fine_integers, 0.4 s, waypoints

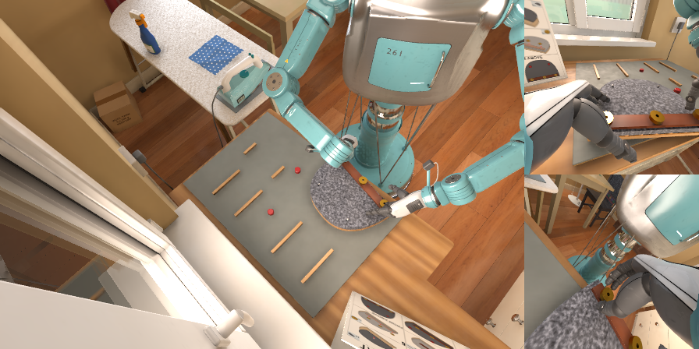R 379 -126 67, 0 1 -100, -95 31 0, 34, tips 15 22 124, 23 71 125, 7 71 125. L 504 12 57, -36 -60 -72, -89 46 5, 71, tips 15 13 123, 15 -104 124, 6 -43 74. Base. Camera 967 -115 1043, -42 -24 -88, -29 95 -12
37878,-12554,6679,-18370,25404,89,3394,1503,2229,12440,2349,7120,12519,654,7127,12547,50390,1236,5709,12747,-20533,4537,7113,1480,1259,12265,1535,-10402,12429,621,-4304,7393,0,0,0

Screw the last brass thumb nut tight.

37976,-12550,6734,-27720,14726,45,3441,1560,2161,12369,2349,7144,12506,655,7121,12551,50060,1398,4674,12833,-20289,4396,7221,1476,1271,12260,1539,-10592,12331,604,-4463,7945,11,14,-2
